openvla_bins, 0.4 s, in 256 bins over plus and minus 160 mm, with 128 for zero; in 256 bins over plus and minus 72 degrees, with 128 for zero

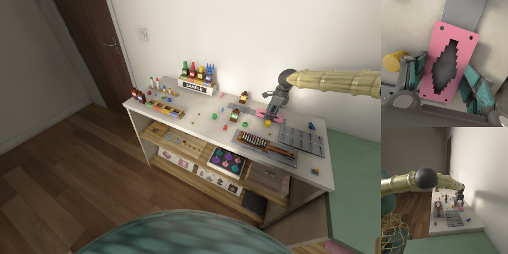R 477 -78 873, 0 69 72, 49 -63 61, 72. Base. Head 10 45. Camera 592, 0 -70 -71

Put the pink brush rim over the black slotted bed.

128 123 123 128 128 128 141 128 128 128 128 128
